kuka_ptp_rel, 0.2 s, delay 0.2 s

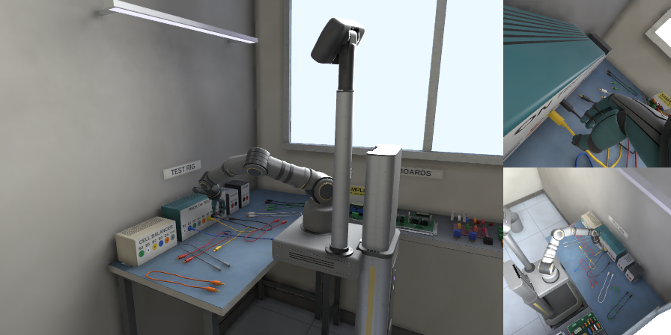R joints -44 61 -53 81 13 55 95, 564 -13 77, 10 6 -99, -2 -100 -7, 21, tips 13 22 105, 17 56 106, 3 56 105. Torso joints 577. Base. Camera -322 1138 625, 50 -84 -22, -86 -51 -2

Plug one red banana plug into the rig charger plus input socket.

PTP_REL {A1 -0.85, A2 0.59, A3 -1.36, A4 0.23, A5 1.61, A6 0.22, A7 -1.11}
GRIP(20.1)
SET_torso({t1 -0.8})
